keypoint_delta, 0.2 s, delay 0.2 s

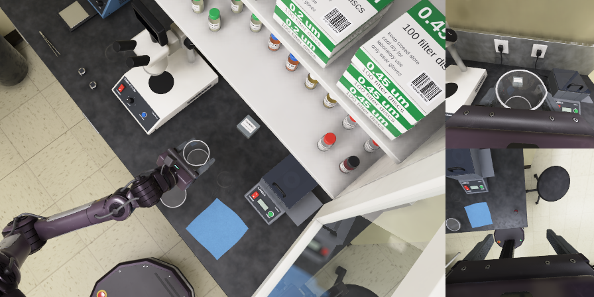R 172 1034 -127, 0 100 0, 64 0 -77, 110. L -61 1145 275, 65 45 61, 69 0 -73, 72. Camera 1400, 0 97 24, 100 0 0

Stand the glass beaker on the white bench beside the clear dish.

R500500500 L493601499497501500507501494
